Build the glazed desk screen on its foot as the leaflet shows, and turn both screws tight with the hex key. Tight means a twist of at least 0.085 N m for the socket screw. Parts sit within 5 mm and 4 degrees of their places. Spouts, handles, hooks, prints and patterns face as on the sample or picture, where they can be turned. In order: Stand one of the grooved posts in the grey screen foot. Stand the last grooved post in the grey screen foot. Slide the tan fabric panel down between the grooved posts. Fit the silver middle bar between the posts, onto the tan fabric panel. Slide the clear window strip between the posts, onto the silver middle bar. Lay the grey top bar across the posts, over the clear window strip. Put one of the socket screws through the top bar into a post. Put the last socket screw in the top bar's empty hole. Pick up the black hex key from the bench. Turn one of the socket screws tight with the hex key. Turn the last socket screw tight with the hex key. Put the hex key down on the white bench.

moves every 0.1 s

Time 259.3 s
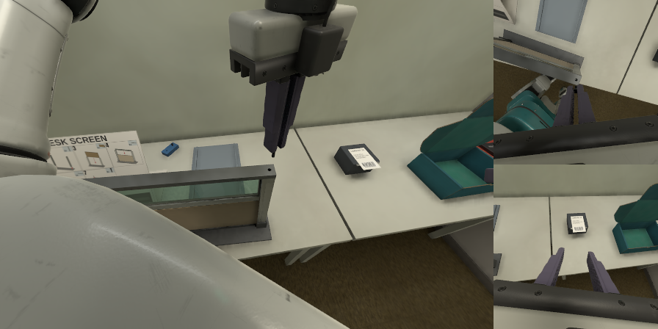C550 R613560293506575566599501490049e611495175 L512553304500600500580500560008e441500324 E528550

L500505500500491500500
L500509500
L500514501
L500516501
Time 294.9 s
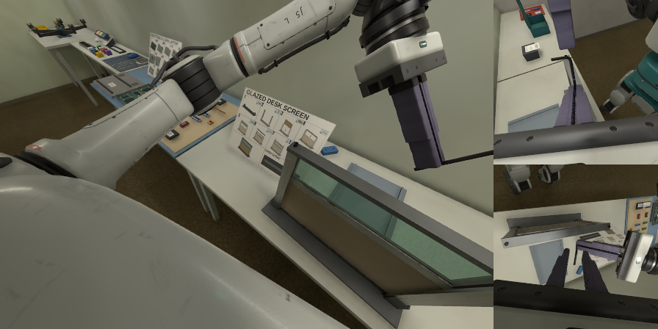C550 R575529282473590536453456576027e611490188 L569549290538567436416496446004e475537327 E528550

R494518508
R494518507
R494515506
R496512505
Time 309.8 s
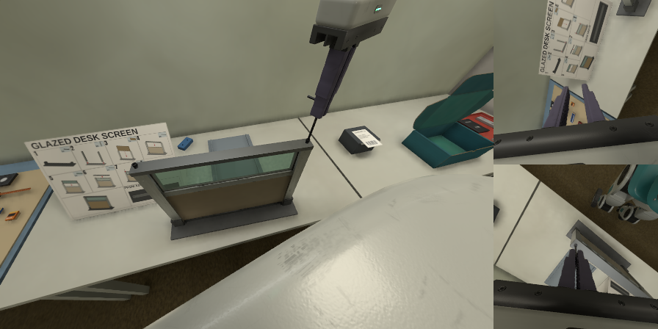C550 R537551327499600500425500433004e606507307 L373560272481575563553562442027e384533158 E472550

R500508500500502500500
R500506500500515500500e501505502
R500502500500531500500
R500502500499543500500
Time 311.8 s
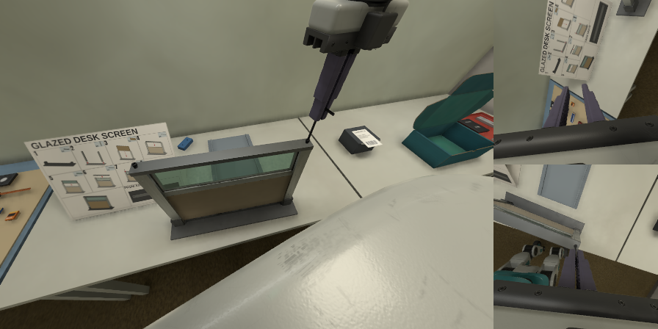C550 R537553327498600500595502532004e607497299 L373560272481575563553562442027e383533158 E472550

R499502500500555500500 Le499502500
R499502500500555500500
R500502500499555500500
R500502500499555500500e496487490
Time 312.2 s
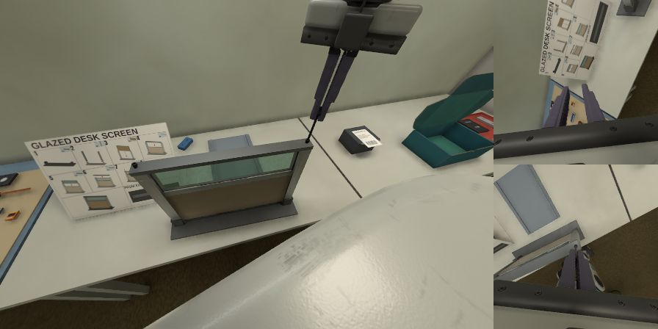C550 R537553327499600501592502461004e606492294 L373560272481575563553562442027e383533158 E472550

R500502500499555500500
R500502500500555500500
R500502500500552500500
R500502500500532500500
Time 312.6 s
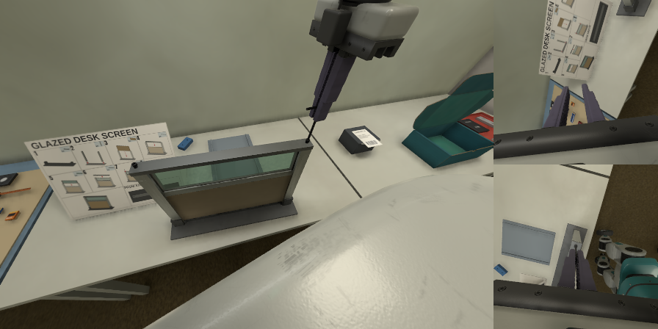C550 R537553327499600501533501406004e603484289 L373560272481575563553562442027e383533158 E472550

R500502500499511500500
hold
R500502500500501500500
hold
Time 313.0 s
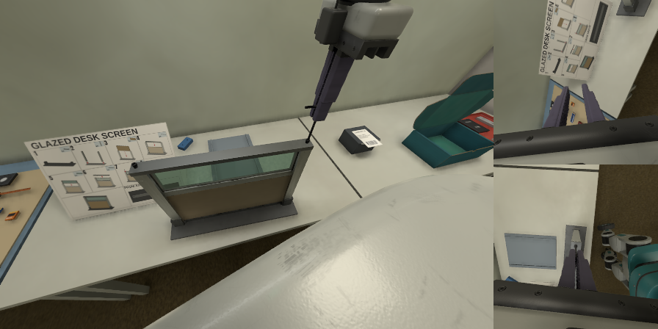C550 R537553327499600501514501401004e602483288 L373560272481575563553562442027e383533158 E472550

hold
R500498500e501502502
R500494500500496500500
R500494501500477500500
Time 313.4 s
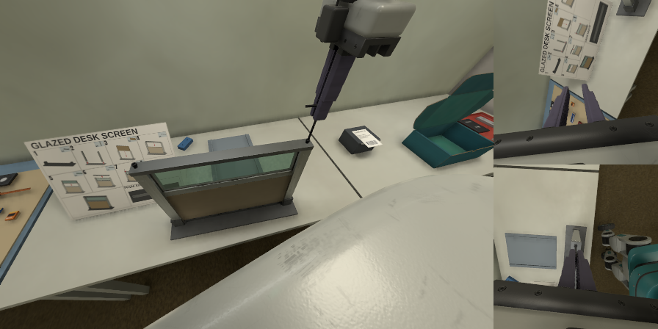C550 R537552327499600501517501401004e602484288 L373560272481575563553562442027e383533158 E472550

R500498500500457500500
R500500500500449500500
R500500500500447500500e507517514
R500500500500447500500
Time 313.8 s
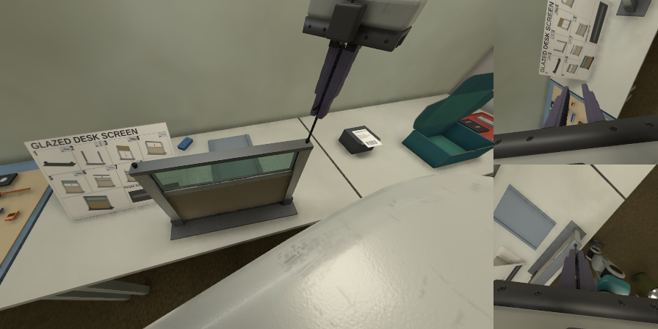C550 R537551327499600501578501437004e605490293 L373560272481575563553562442027e383533158 E472550

R500500501501447500500
R500500500501447500500
R500500500500447500500e503513511
R499500500500447500500
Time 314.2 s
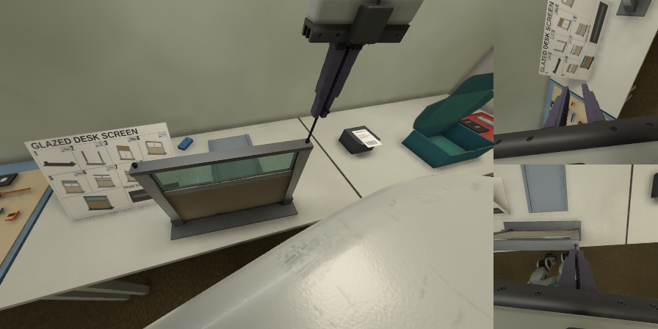C550 R537551327498600500599502514004e606496298 L373560272481575563553562442027e383533158 E472550

R499501500500447500500
R500500499500447500500
R500500500501447500500
R500500500501447500500e500510507
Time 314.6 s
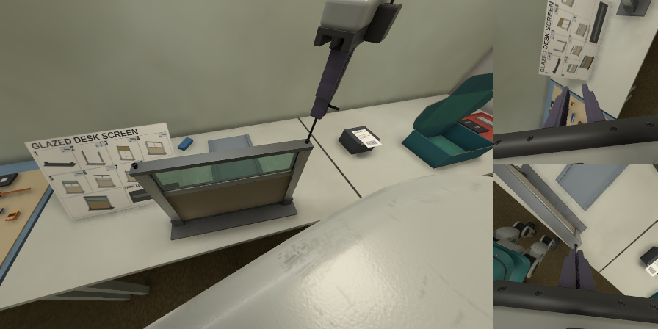C550 R537551327498600500558501581004e607499301 L373561272481575563553562442027e383533158 E472550

R500500500500447500500
R500500500500447500500
R500500500500447500500
R500500500500447500500
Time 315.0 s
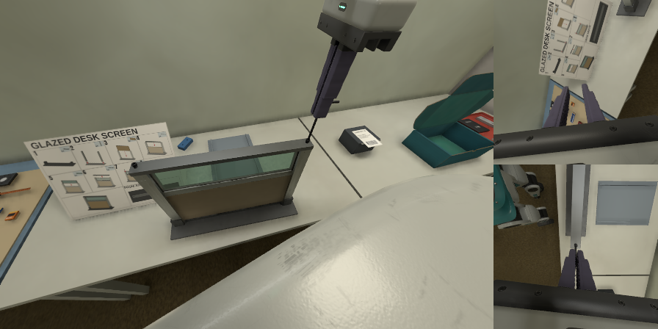C550 R537551327498600500481500598004e607502303 L373560272481575563553562442027e383533158 E472550

R500500500500447500500e499507507
R500500500500447500500
R500500500501447500500
R500500500501447500500
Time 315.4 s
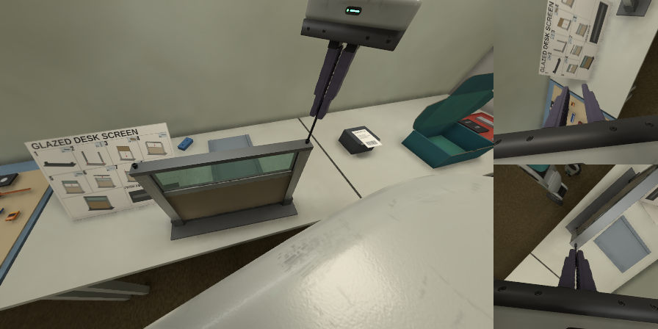C550 R537551327499600500415499553004e606505306 L373561272481575563553562442027e383533158 E472550

R500500499500447499500e498506505
R500500500500447499500
R500500501500447500500
R500500500501447500500
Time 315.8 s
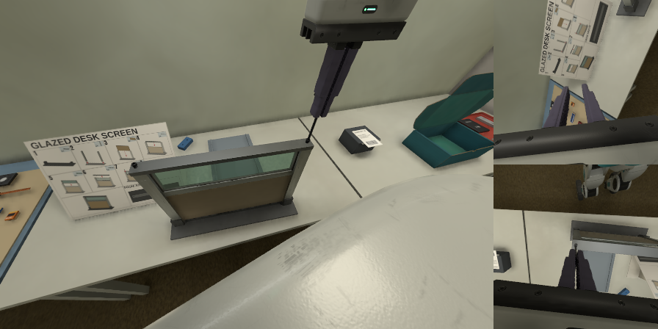C550 R537551327500600500403499475004e606507307 L373560272481575563553562442027e383533158 E472550

R500501500501451500500
R500504500500469500500
R500508500500492500500
R500506500500514500500e501504502
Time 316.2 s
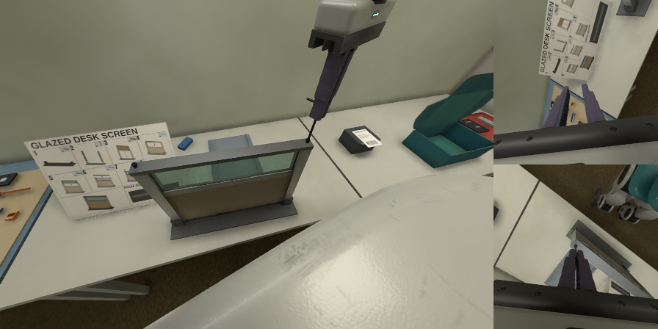C550 R537553327499600500424500434004e606509308 L373560272481575563553562442027e383533158 E472550

R500502500500531500500
R500502500499544500500
R500502500499551500500
R500502500499555500500e501497497
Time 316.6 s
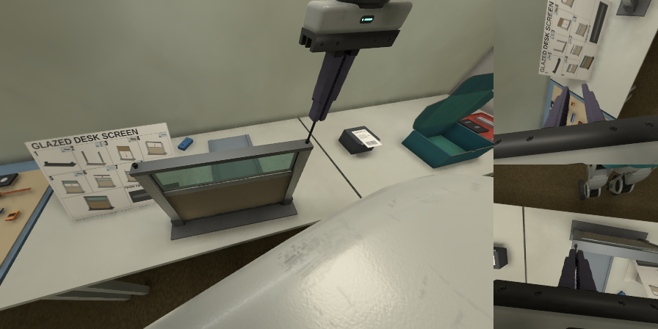C550 R537553327499600500402499479004e606508307 L373561272481575563553562442027e384533158 E472550

R500502500499556500500
R500502500500555500500
R500502500500555500500e502498497
R500502500499556500500
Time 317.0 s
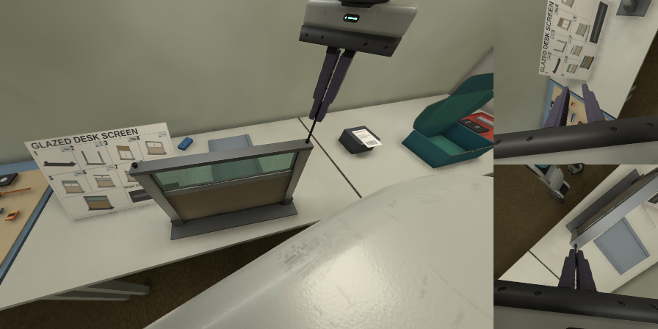C550 R537553327499600500425499566004e606506306 L373560272481575563553562442027e383533158 E472550

R500502500499556501500
R500502500499556501500
R500502499499556500500e501496496
R500502500499555500500
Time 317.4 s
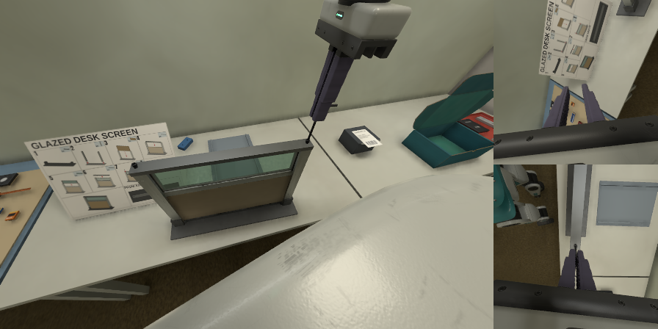C550 R537553327499600500499500600004e607503304 L373560272481575563553562442027e383533158 E472550

R500502500499555500500
R500502500500556500500e501495496
R500502500500556500500
R500502500499556501500
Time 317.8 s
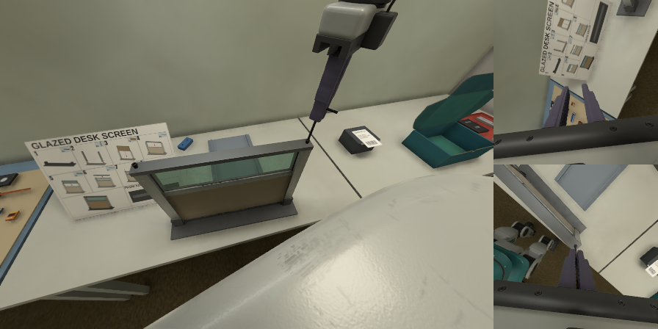C550 R537553327499600501573501568004e607501302 L373560272481575563553562442027e383533158 E472550

R500502500499556501500
R500502500499556500500e499492494
R500503500499555500500
R500503500500555500500
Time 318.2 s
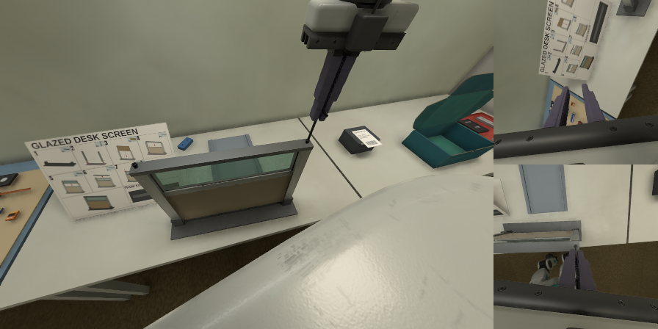C550 R537553327498600501600502491004e607497298 L373560272481575563553562442027e383533158 E472550

R500503500500556500500
R500503500499556500500e496488491
R500503500499556500500
R500503500499556500500
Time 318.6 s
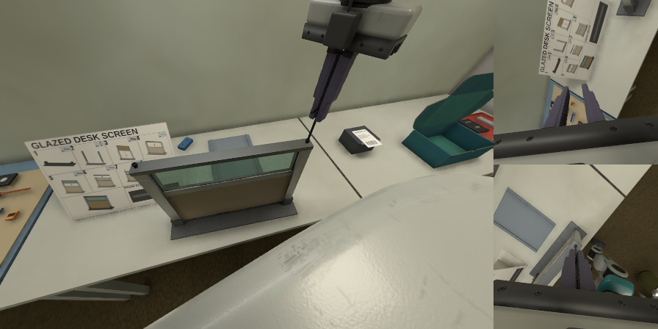C550 R537553327499600501560502420004e605491294 L373560272481575563553562442027e383533158 E472550

R500503500499552500500e495486490
R500503500500532500500
R500503500500512500500
hold
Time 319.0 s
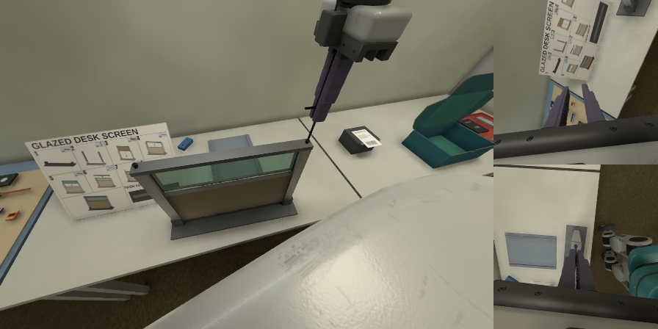C550 R537553327499600501515501401004e604487291 L373561272481575563553562442027e383533158 E472550

hold
R500498500
R500494500499497500500
R500494500500478500500
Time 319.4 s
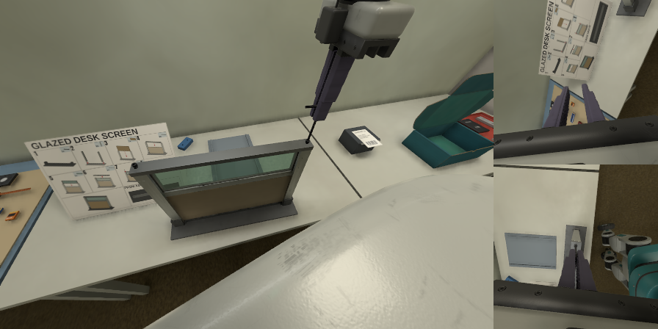C550 R537552327499600501517501401004e603487290 L373561272481575563553562442027e383533158 E472550

R500498500501457500500
R500500500501448500500e506516513
R500500501500447500500
R500500501500447500500
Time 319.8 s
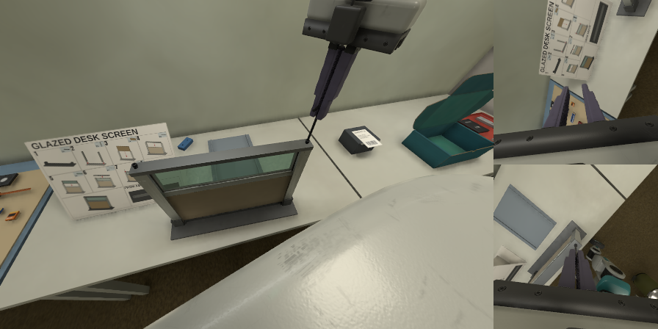C550 R537552327499600501578502437004e606492295 L373560272481575563553562442027e383533158 E472550

R500500500501447500500
R500500499501447500500e502513510
R500500500500447500500
R500501501500448500500
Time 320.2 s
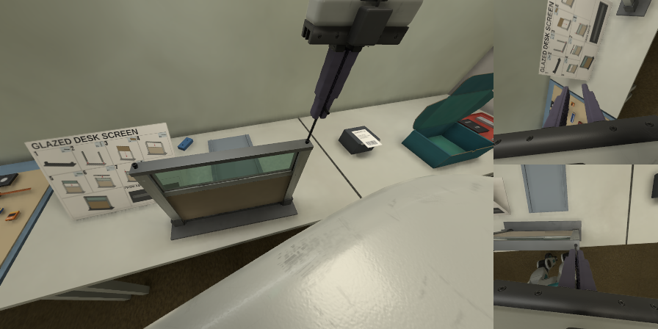C550 R537551327498600501599502514004e607498299 L373561272481575563553562442027e383533158 E472550

R500500500500448500500
R500500499501447500500e500509507
R500500500501447500500
R500500500500447500500
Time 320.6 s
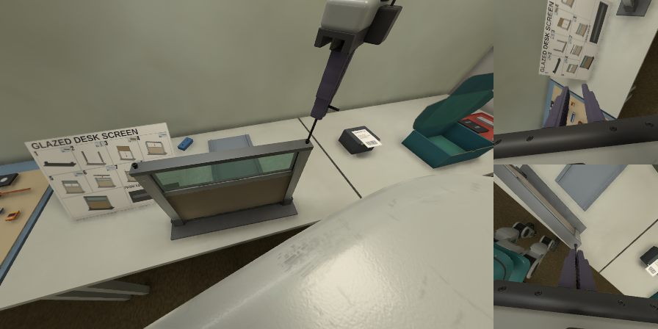C550 R537552327498600500559501581004e607501302 L373561272481575563553562442027e383533158 E472550

R499500500500447500500e499507506
R500500500500447500500
R500500500500447500500
R500500500501447500500
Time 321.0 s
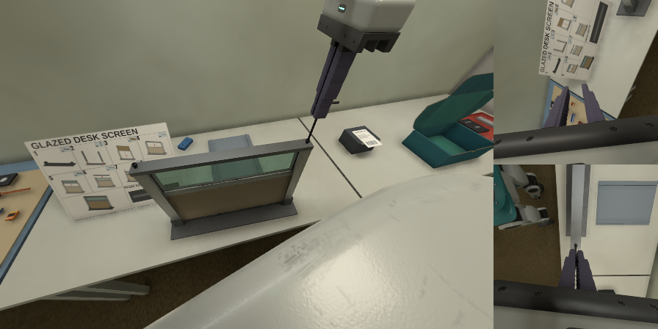C550 R537551327498600499481500598004e607504304 L373560272481575563553562442027e383533158 E472550

R500500500501447500500e499507506
R500500500500446499500
R500501500500446499500
R500500500500447500500
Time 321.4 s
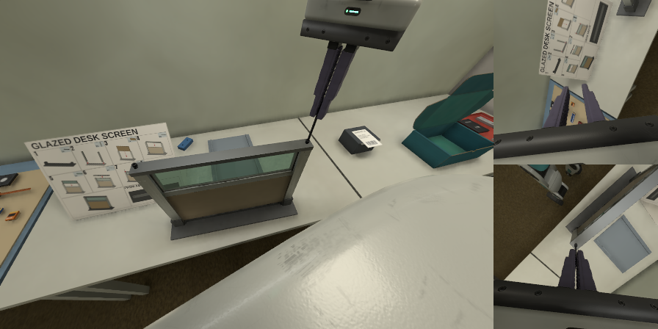C550 R537552327499600500415500553004e606506306 L373561272481575563553562442027e383533158 E472550

R500500499500447500500e500507504
R500500500501447500500
R500500500501447500500
R500500500500447500500
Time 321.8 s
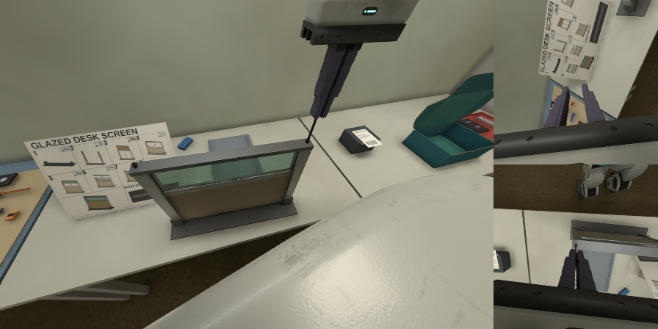C550 R537551327499600500403499475004e606508308 L373560272481575563553562442027e383533158 E472550

R500501500500451500500
R500504500500470500500
R500508500500492500500
R500506500500514500500e500504502
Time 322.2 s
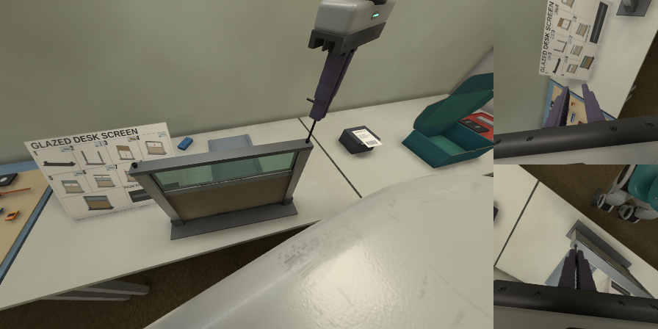C550 R537552327499600500425499434004e606509308 L373560272481575563553562442027e383533158 E472550

R500503500500531500500e500502501
R500502500499543500500
R500502500499551500500
R500502500499555500500
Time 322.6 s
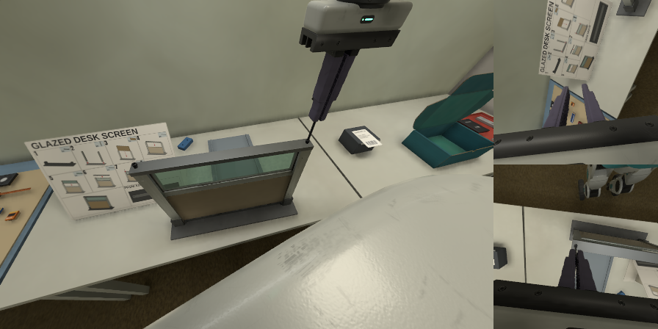C550 R537553327499600500401499489004e606509308 L373560272481575563553562442027e383533158 E472550

R500502500499556500500e501498498
R500503500499556500500
R500503500499556500500
R500503500499556500500
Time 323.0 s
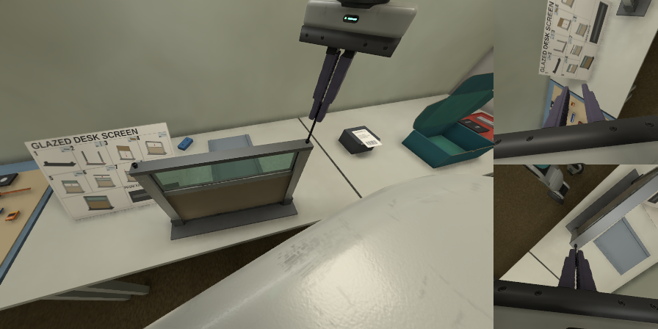C550 R537553327499600500425499567004e606507306 L373560272481575563553562442027e383533158 E472550

R500503500499555500500e502498497
R500503500499555500500
R500503500499556500500
R500503500500556500500e502497496
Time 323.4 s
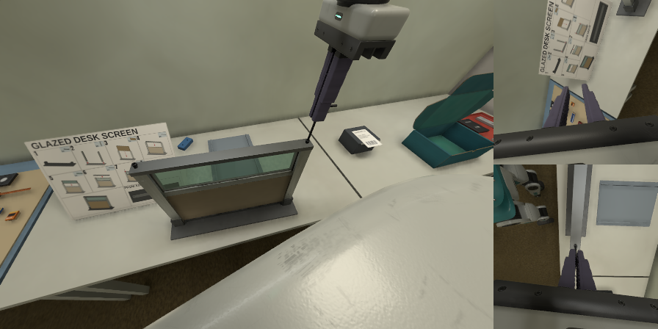C550 R537553327499600500489500599004e607504304 L373560272481575563553562442027e383533158 E472550

R500503500500556500500
R500503500499556501500
R500503500499555501500
R500503500499555500500e501495496
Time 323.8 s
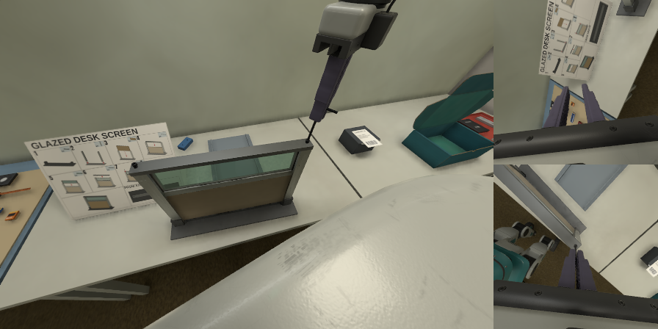C550 R537553327498600500566501575004e607501302 L373560272481575563553562442027e383533158 E472550

R500503500499556500500
R500503500500556500500
R500503500500556500500e500493494
R500503500499556500500
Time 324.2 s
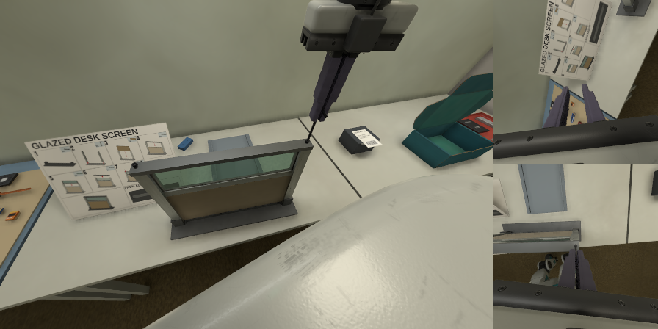C550 R537553327499600501600501490004e607498300 L373561272481575563553562442027e383533158 E472550

R500503500499555500500
R500503500500555500500
R500503500500556500500e498489491
R501503500499556500500
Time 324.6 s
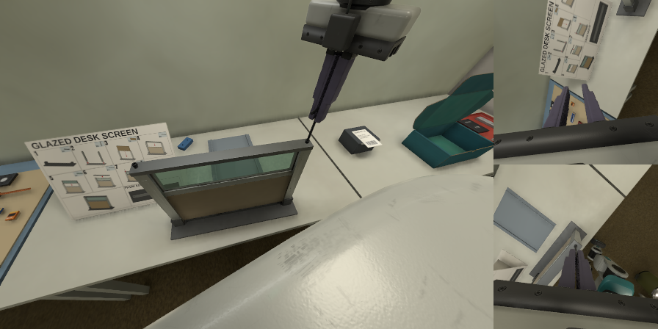C550 R537553327499600501560502420004e606493296 L373560272481575563553562442027e383533158 E472550

R501503500499552500500
R500503500500533500500
hold
hold
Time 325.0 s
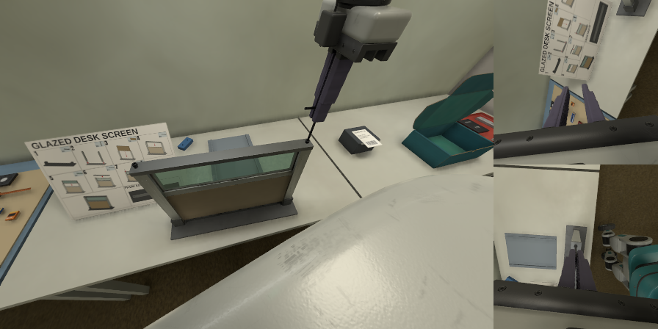C550 R537553327499600501515501401004e604489292 L373560272481575563553562442027e383533158 E472550

hold
R501498500
R501495500500497500500e501502502
R500495501500478500500e502507507
